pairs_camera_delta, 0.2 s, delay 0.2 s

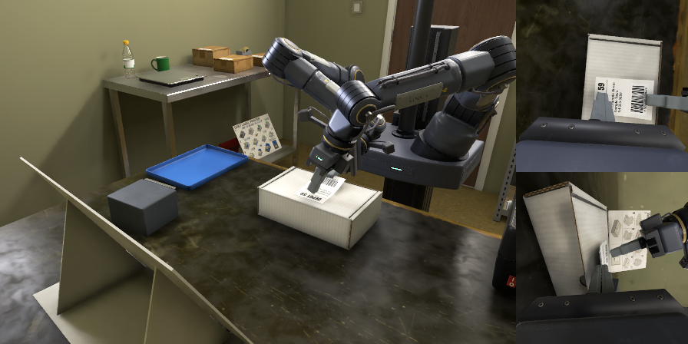R 180 8 983, -58 59 -56, -18 -76 -62, 0. L 127 33 907, -29 75 60, 61 -34 71, 0. Base. Camera 515, -1 -91 -42

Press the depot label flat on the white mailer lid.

R: position x=+1 y=+1 z=+1 rotation rx=-0.3 ry=-0.1 rz=+0.1 grip=+13 | L: position x=-2 y=+14 z=+9 rotation rx=-0.1 ry=-0.1 rz=+0.0 | base forward=+0 left=+0 turn_left=+0.0
